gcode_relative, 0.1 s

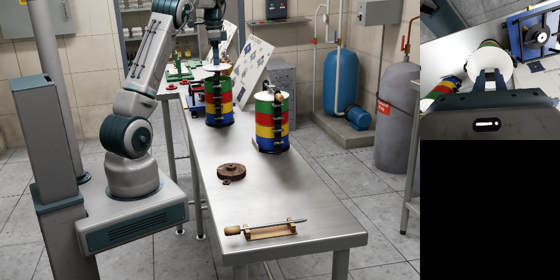R 536 341 251, 1 0 -100, 51 86 0, 20. Base. Camera -201 -1028 568, 41 83 -38, 88 -47 -7

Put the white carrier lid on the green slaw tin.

G91 G1 X0.4 Y0.1 Z-9.8 A0.2 B0.4 C0.5 S0.2
